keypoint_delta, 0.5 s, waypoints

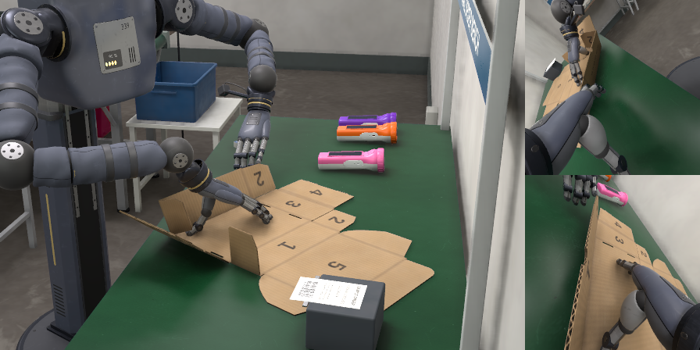R -85 723 1491, 2 100 -1, 91 -2 42, 96, tips 7 -37 105, 33 135 106, 5 147 108, -11 133 109, -37 122 87. L -35 691 1795, 5 100 1, 27 -3 96, 96, tips 15 37 106, 21 -129 107, 4 -130 108, -13 -131 104, -31 -128 79. Base. Camera 1478, 0 37 93, 100 1 0

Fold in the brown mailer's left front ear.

R499516504493498501492502504t509500502i500501500m505495505r505491506l500500500 L500488512494489521494508522t500500500i500499500m500499500r500500500l500506507 B500500500
